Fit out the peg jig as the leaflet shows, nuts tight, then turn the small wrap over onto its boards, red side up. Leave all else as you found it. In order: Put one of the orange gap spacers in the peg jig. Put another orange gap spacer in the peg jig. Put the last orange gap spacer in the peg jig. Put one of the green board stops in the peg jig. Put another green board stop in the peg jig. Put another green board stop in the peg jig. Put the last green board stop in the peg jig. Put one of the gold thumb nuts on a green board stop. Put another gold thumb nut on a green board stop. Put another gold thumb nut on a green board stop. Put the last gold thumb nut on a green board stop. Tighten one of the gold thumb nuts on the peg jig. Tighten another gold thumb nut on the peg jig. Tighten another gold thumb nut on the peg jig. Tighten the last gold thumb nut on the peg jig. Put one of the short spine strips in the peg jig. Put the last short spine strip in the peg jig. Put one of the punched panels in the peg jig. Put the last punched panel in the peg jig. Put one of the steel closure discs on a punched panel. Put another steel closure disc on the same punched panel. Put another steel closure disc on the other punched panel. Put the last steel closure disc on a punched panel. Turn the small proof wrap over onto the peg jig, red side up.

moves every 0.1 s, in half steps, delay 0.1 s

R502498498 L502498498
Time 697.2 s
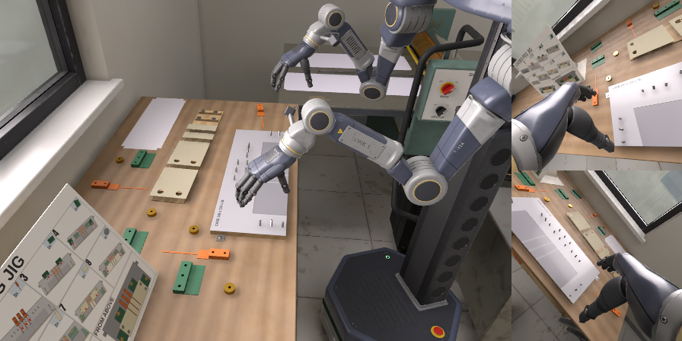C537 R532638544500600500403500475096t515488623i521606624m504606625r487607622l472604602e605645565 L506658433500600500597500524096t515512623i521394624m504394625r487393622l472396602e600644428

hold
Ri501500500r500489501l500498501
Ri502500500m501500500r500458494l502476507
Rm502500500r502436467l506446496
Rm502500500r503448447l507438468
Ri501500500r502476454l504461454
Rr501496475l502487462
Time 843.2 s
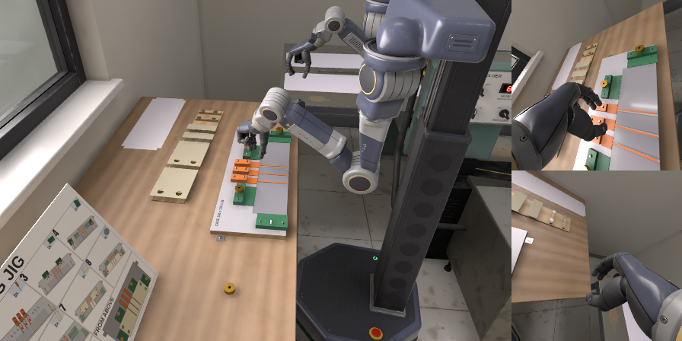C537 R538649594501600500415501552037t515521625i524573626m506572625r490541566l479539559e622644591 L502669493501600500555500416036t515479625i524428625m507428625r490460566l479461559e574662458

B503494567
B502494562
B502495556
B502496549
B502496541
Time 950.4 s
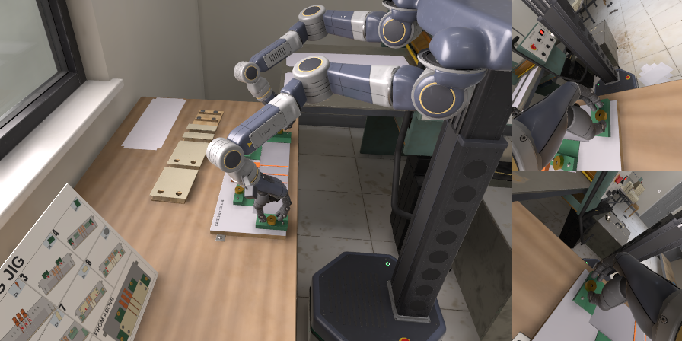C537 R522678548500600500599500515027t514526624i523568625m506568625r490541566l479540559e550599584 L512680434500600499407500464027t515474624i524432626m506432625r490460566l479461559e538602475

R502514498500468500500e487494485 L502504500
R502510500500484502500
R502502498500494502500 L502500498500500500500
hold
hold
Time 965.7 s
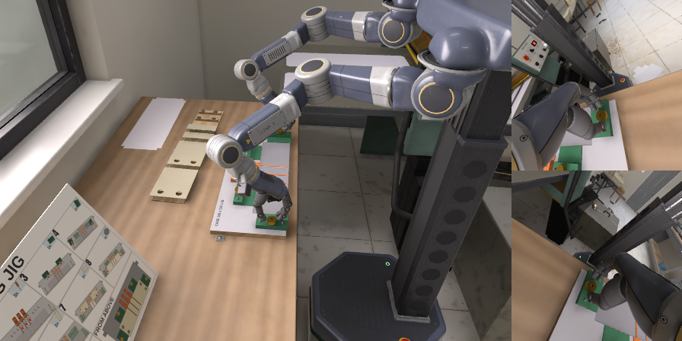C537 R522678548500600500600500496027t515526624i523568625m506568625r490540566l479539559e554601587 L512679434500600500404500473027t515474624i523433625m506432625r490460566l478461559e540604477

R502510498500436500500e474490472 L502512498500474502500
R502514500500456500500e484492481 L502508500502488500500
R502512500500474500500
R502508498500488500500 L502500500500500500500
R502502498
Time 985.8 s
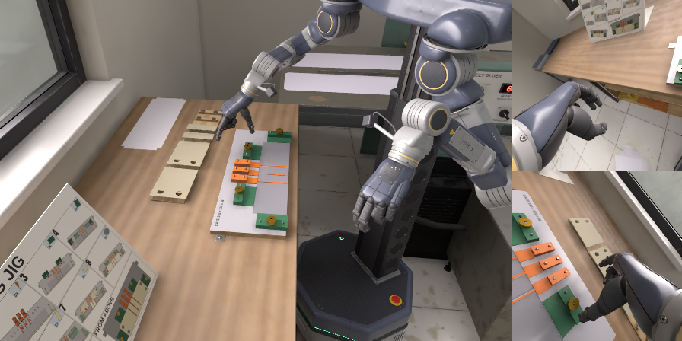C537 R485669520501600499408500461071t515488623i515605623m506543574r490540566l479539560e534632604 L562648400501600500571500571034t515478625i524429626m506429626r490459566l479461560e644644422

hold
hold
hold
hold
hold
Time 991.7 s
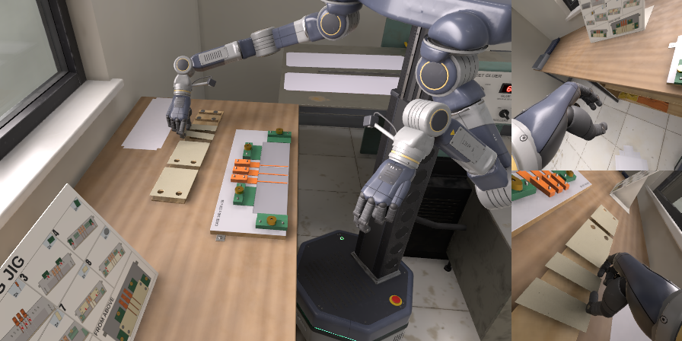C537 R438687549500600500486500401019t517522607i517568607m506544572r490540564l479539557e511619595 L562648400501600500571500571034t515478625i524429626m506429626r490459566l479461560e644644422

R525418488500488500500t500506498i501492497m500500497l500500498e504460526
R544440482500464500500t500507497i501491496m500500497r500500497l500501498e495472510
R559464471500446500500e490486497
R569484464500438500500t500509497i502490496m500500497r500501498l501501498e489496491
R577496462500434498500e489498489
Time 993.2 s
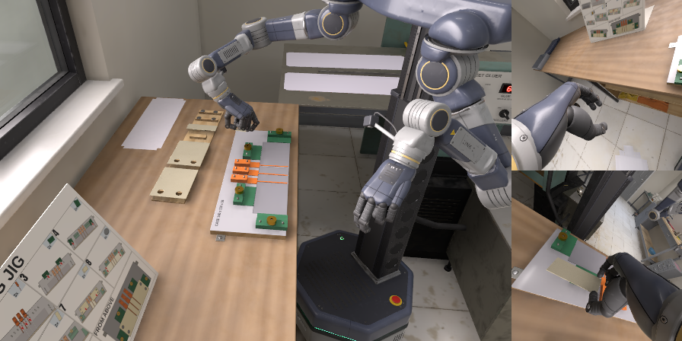C537 R494669521500600500599500488019t517522608i517568609m506545563r490542556l478542551e501610586 L563648400501600500571500571034t515478625i524429626m506429626r490459566l479461560e644644422

R582498461500434498500
R582498461500434498500e464478427
R582500461500436500500e463466417
R581498463500436500500e473484408
R581498463500434500500e478480396
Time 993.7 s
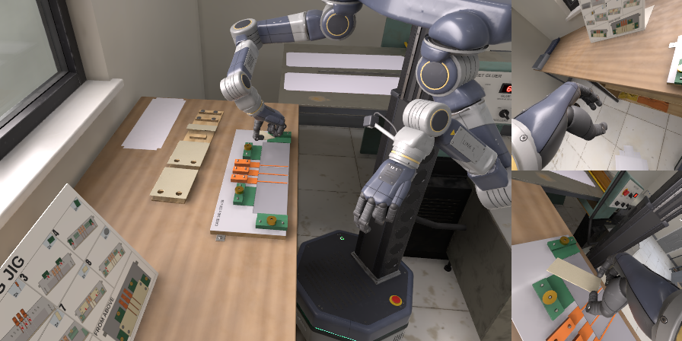C537 R514669511500600500590500544019t517522608i517568609m506545563r490542556l478542551e493607570 L563648400501600500571500571034t515478625i524429626m506429626r490459566l479461560e644644422

R582500461500434500500e483472384
R580500460500436498500e498484379
R577500462500436498500t499509496i502489495r500501500e512494381
R577502464498436500500e524482374
R569512470498442500500e531482386
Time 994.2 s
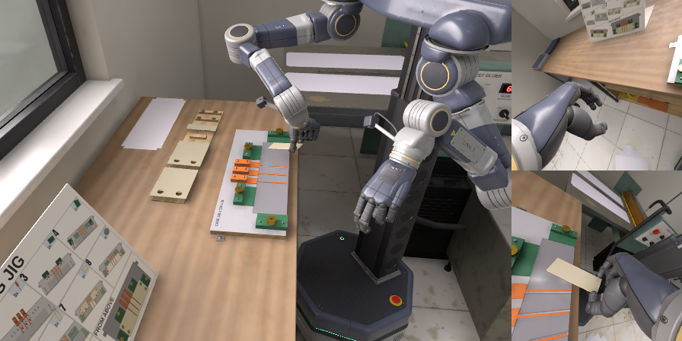C537 R537669500500600501546500589019t517522608i517568609m506545563r490542556l478542551e491602537 L563648399501600500571500571034t515478625i524429626m506429626r490459566l479461560e644644422

R558526475500452500500e538502407
R542536483500468498500
R521538492
R506530498
hold
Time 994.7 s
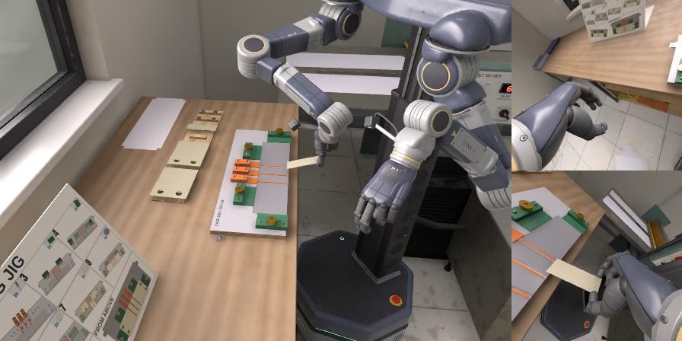C537 R550678493500600501509499600019t517522608i517568609m506545563r490543556l478542551e500605515 L563648399501600500571500571034t515478625i524429626m506429626r490459566l479461560e644644422

hold
R502500502
hold
hold
hold
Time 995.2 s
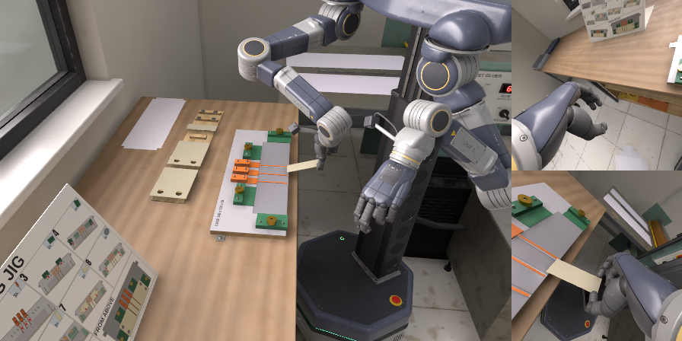C537 R550679493500600500510500600019t517522608i517568609m506545563r490543556l478542551e500605515 L563648399501600500571500571034t515478625i524429626m506429626r490459566l479461560e644644422

hold
hold
R500498504
R500500506
R500500504
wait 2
R502506502499498512500
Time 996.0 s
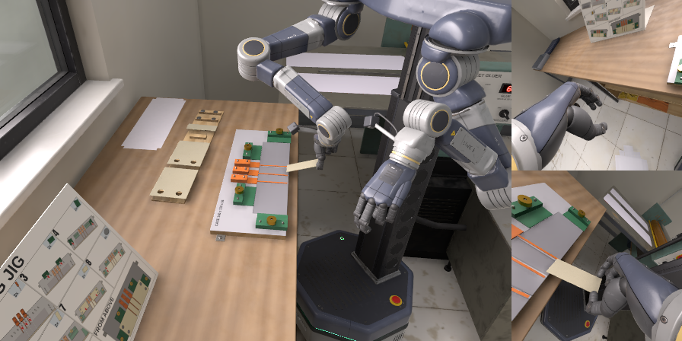C537 R550679493501600500510500600019t517522608i517568609m506545563r490543556l478542551e500605516 L563648399501600500571500571034t515478625i524429626m506429626r490459566l479461560e644644422

R502512504500496522500
R504516504502496528500
R502520504500496530500e532498454
R502520504500498520500
R502516504499500510500
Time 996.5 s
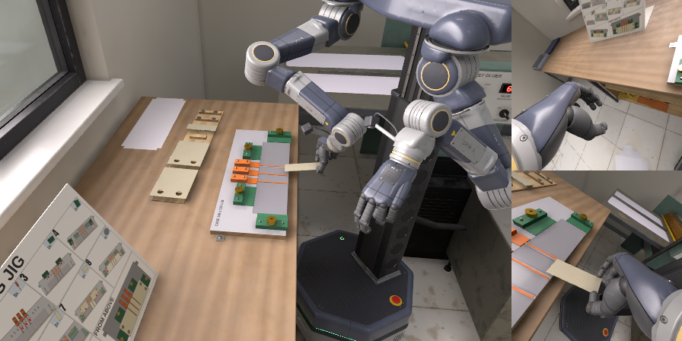C537 R549683494479598500506501600019t517522608i517568609m506545563r490543556l478542551e505605507 L563648399501600500571500571034t515478625i524429626m506429626r490459566l479461560e644644422

R500510504
hold
hold
hold
R502504500
R502508500500500502500
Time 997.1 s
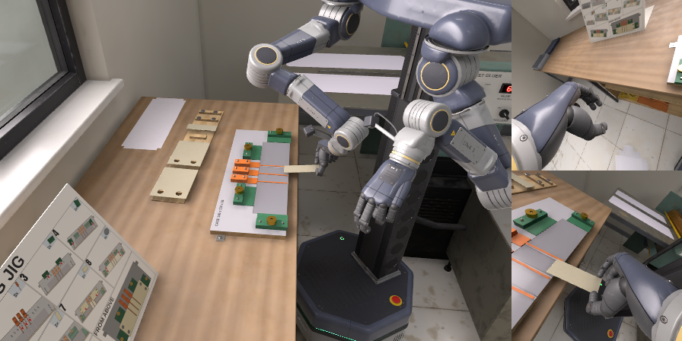C537 R549685494476597500507501600019t517522608i517568609m506545563r490543556l478542551e507606506 L563648399501600500571500571034t515478625i524429626m506429626r490459566l479461560e644644422

R502510502500500504500
R502510502502500504500
R496512504501500508500
R488512505499500510500
R474506504500500506500
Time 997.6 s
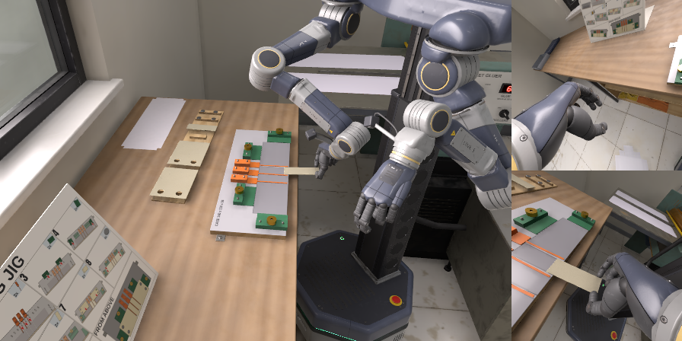C537 R549688494472596501507501600019t517522608i517568609m506545563r490543556l478542551e509608504 L563648399501600500571500571034t515478625i524429626m506429626r490459566l479461560e644644422

R463502505
R459500507
R459498507e483484517
R463498505
R469500506
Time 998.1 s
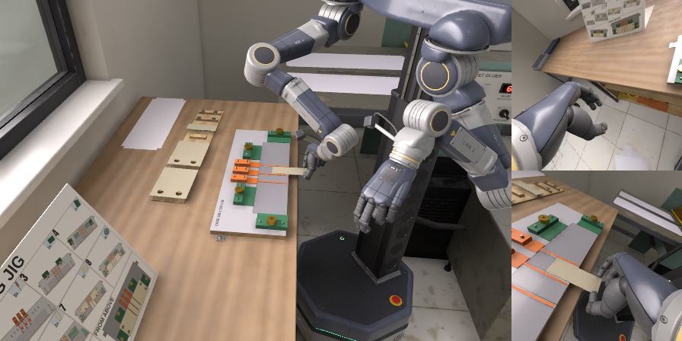C537 R539689495470595501507501600019t517522608i517568609m506545563r490543556l478542551e505605508 L563648399501600500571500571034t515478625i524429626m506429626r490459566l479461560e644644422

R484500505
hold
R500498502t498509496
hold
hold
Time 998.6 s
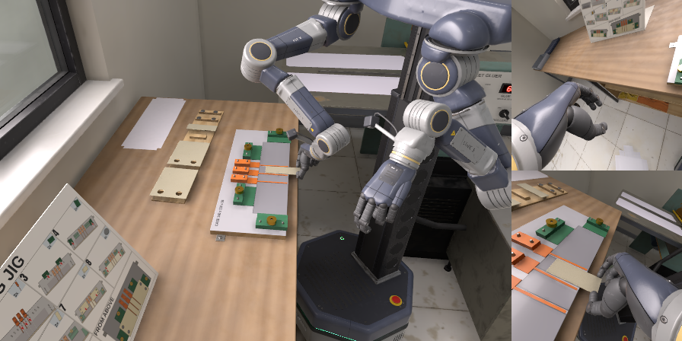C537 R535689495470595501507501600019t516522608i517568609m506545563r490543556l478542551e503604510 L563648399501600500571500571034t515478625i524429626m506429626r490459566l479461560e644644422

R502500502
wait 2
Rt500505498i501494498
Rt500500501i500499500
Rt500498500i500502500
Rt500497500i500503500
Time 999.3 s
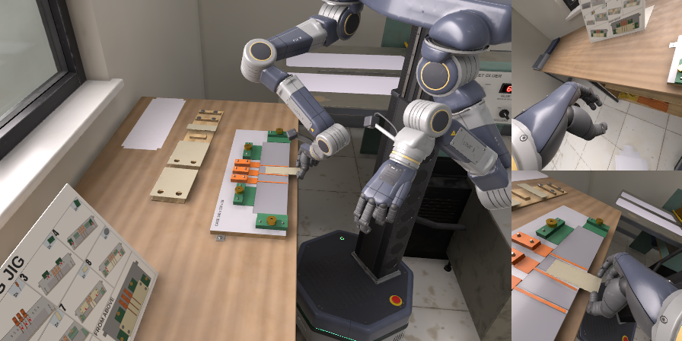C537 R535689495470595501507501600019t516522608i517568609m506545563r490543556l478542551e503604510 L563648399501600500571500571034t515478625i524429626m506429626r490459566l479461560e644644422

Rt499496499i499506499m500500501
Rt499495499i499508499m500499505r500499504l500499501
Rt500497499m500498507l501497503
Rm500499507r500498507l501498506
Ri500501500m500500506
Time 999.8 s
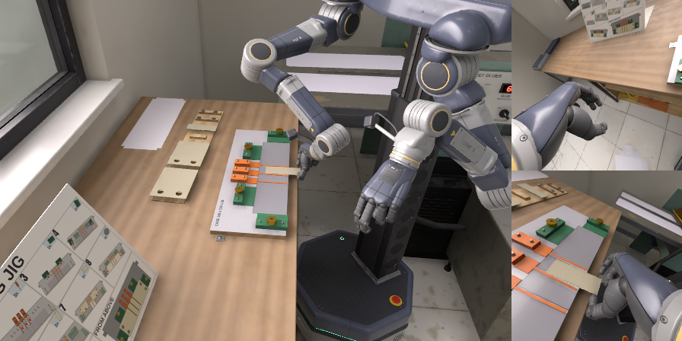C537 R535689495470595501507501600028t515517607i516577608m506543569r490541560l478540553e503604510 L563648399501600500571500571034t515478625i524429626m506429626r490459566l479461560e644644422

Rr500499505l500500504
R510500501m500500503r500500502
R526500500r500500502l500500502
R531504513m500500501
R521510536l500500501
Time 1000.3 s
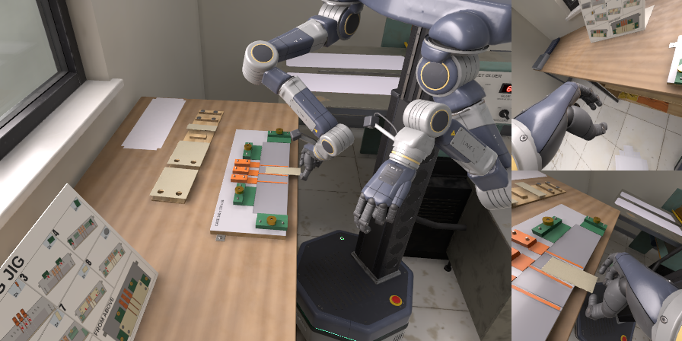C537 R538689495470595501507501600028t515517607i516577608m506543574r490540565l478540559e504605509 L563648399501600500571500571034t515478625i524429626m506429626r490459566l479461560e644644422

R505512541
R488508529e489496515
R479504514
R475500506
R476498504
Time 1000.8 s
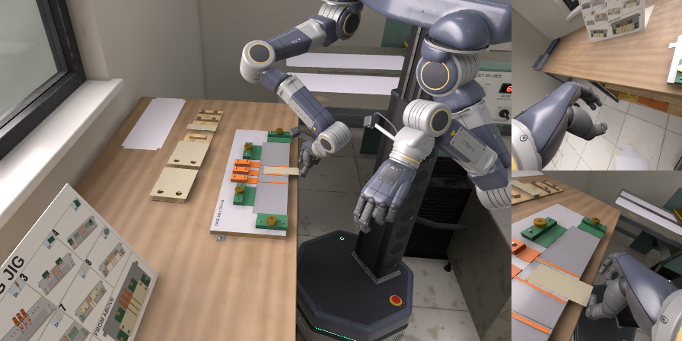C537 R536691502470595501507501600029t515517607i516577608m506543574r490540566l478540559e502606512 L563648400501600500571500571034t515478625i524429626m506429626r490459566l479461560e644644422

R482498505
hold
R506498502
R510498501
hold
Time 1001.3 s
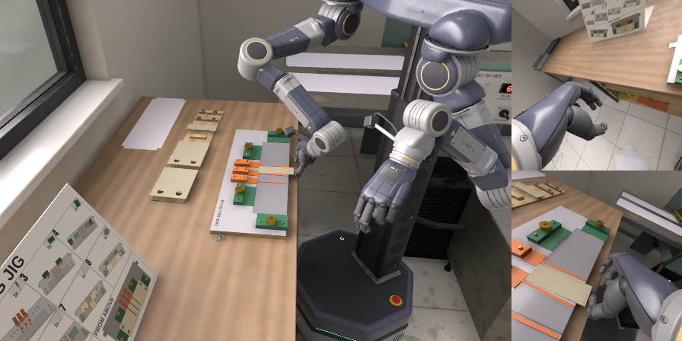C537 R534691502470595501507501600029t515517607i516577608m506543574r490540566l478540559e501605514 L563648399501600500571500571034t515478625i524429626m506429626r490459566l479461560e644644422

hold
hold
R500480502
R500456502
R496434506e485456509
R489420511500502500500e480446518
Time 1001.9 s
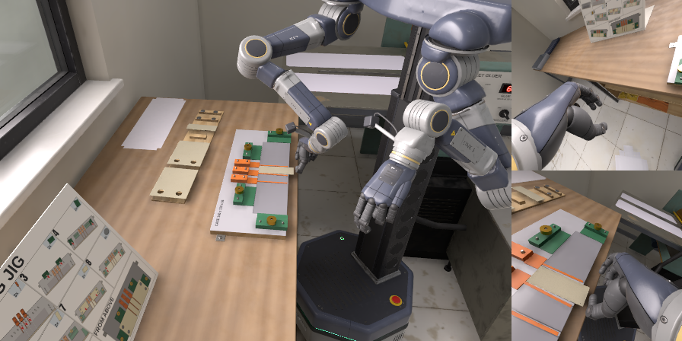C537 R534686502470595501507501600029t515517607i516577608m506543574r490540566l478540559e500603515 L563648399501600500571500571034t515478625i524429626m506429626r490459566l479461560e644644422

R476428518498520500500e470456548
R462450525498540498500e464466573
R449472532496552496500e464478593
R443486535494560496500e469482604
R441494539496564496500
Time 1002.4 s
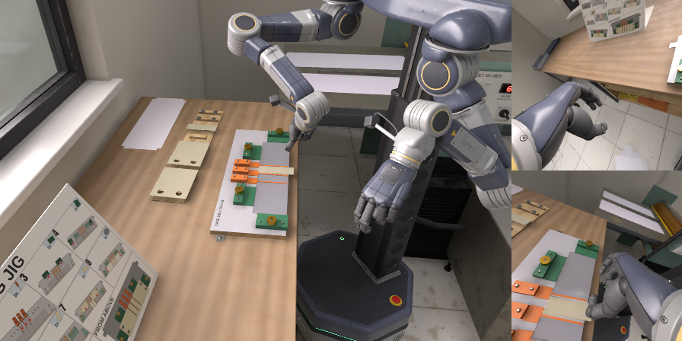C537 R526670507472596506532503595029t515517607i516577608m506543574r490540566l478540559e492591531 L563648399501600500571500571034t515478625i524429626m506429626r490459566l479461560e644644422

R436498541496564496500
R436500543494562496500
R436500543494562496500e504492599
R434500543496564498500
R434498543496562498500
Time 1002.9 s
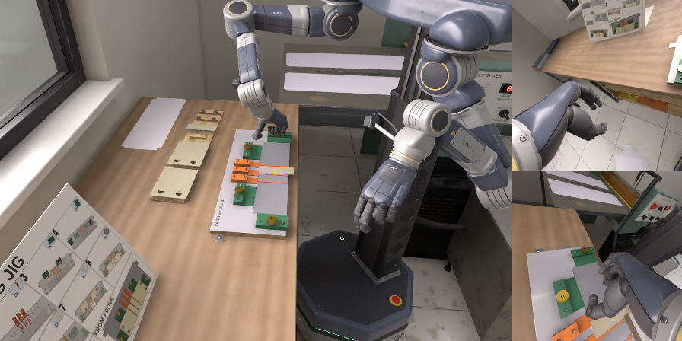C537 R508669518485598516581504558029t515517607i516577608m506543574r490540566l478540559e489590560 L563648400501600500571500571034t515478625i524429626m506429626r490459566l479461560e644644422

R434500543494562496500
R434500543494562496500e521506566
R436500543494562498500e520504554
R436498543496562500500e524506554
R436498543496564502500e522510546
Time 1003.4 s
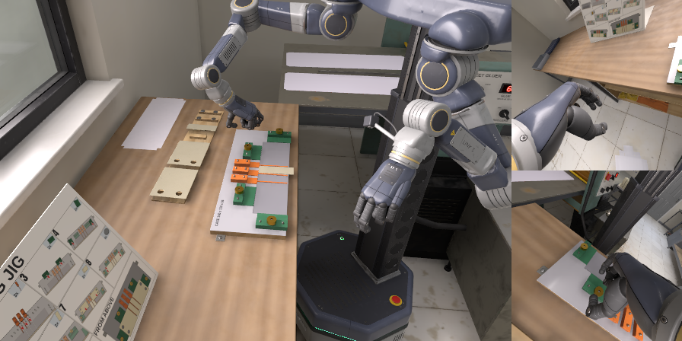C537 R490669530499599516600501500029t515517607i516577608m506543574r490540566l478540559e494591581 L563648400501600500571500571034t515478625i524429626m506429626r490459566l479461560e644644422

R436500543496564504500e524508546 Le500498498
R438500543496562506500e525508542
R438500541495562508500e523508538
R438498541495562508500e525510536
R438498543496562506500e525510532
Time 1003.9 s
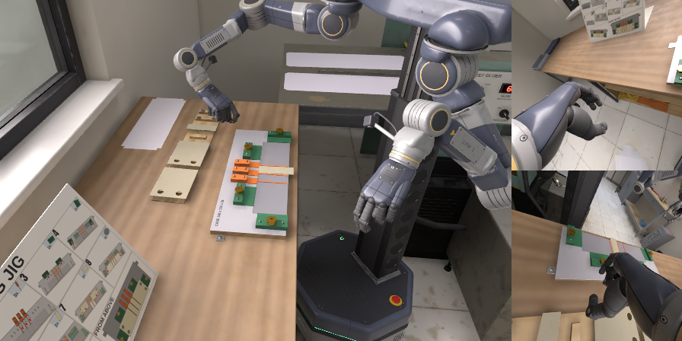C537 R472670542504599511581503442029t515517607i516577608m506543574r490540566l478540559e501593593 L563648400501600500571500571034t515478625i524429626m506429626r490459566l479461560e644644421

R438498543496562506500e524508528
R438500543498562506500e522508524
R438500543498562506500e520508522
R440500541495564508500e520508524
R447502538495564508500e526510526
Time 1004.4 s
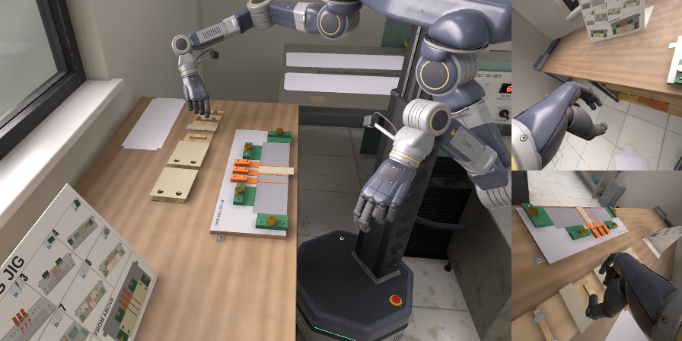C537 R454670554504600504533503406029t515517607i516577608m506543574r490540566l478540559e507596601 L563648400501600500571500571034t515478625i524429626m506429626r490459566l479461560e644644422

R453508532496560506500e526512522
R460530527498542506500e510522505
R468548521500524504500
R483550511500510502500
R496544502
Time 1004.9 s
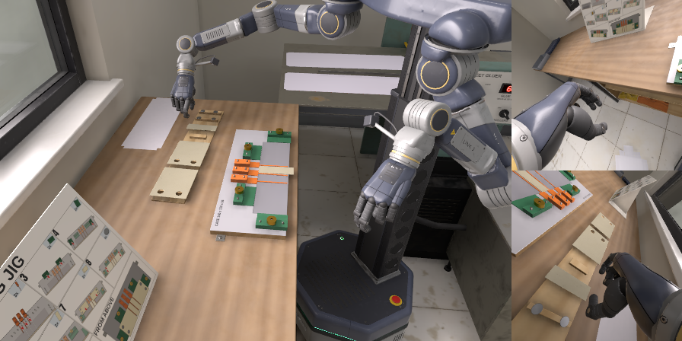C537 R441676562501600500487500401029t515517607i516577608m506543574r490540566l478540559e511601604 L563648400501600500571500571034t515478625i524429626m506429626r490459566l479461560e644644422

R502530498
R504516500
R504510500
R502508500
R502504500
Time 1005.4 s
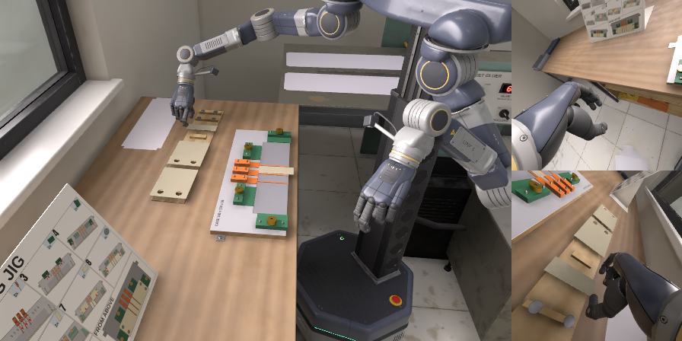C537 R440684563500600500486500401029t516517607i516577608m506543574r490540566l478540559e511607601 L563648400501600500571500571034t515478625i524429626m506429626r490459566l479461560e644644422

hold
hold
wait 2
R502498498
R504498496
hold
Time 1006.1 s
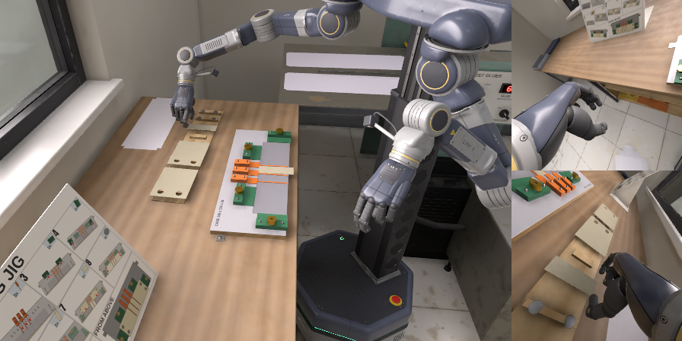C537 R440685563500600500486500401029t515517607i516577608m506543574r490540566l478540559e511607601 L563648400501600500571500571034t515478625i524429626m506429626r490459566l479461560e644644422

R502498500
hold
hold
R502506502
R502512506
R500514506
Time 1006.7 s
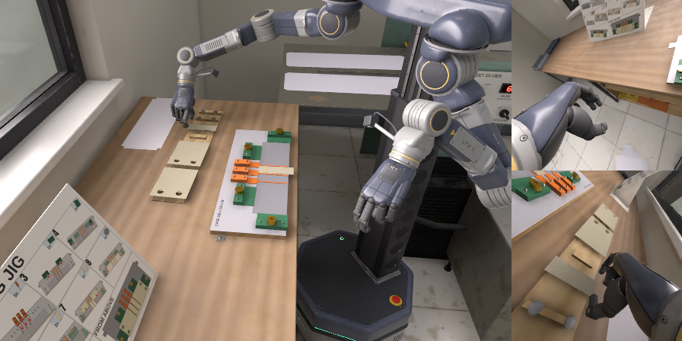C537 R440686563500600500486500401029t516517607i516577608m506543574r490540566l478540559e511608601 L563648400501600500571500571034t515478625i524429626m506429626r490459566l479461560e644644422

R500514502
R502514500e497502494
R502512498
R502506500
hold
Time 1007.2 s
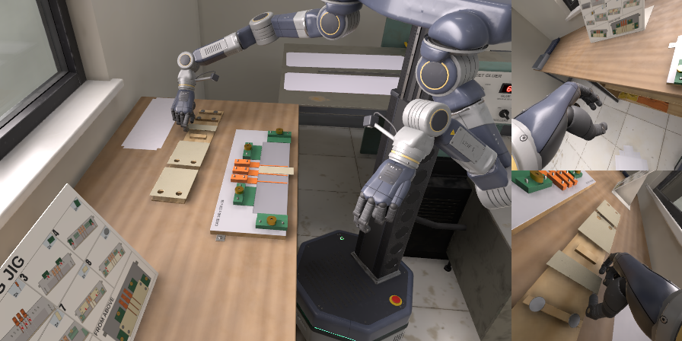C537 R440690563500600500486500401029t515517607i516577608m506543574r490540566l478540559e510609599 L563648400501600500571500571034t515478625i524429626m506429626r490459566l479461560e644644422

R502498500500502502500
hold
R504498500500500500500
Rt501504500i500496500
Rt501505500i500495500
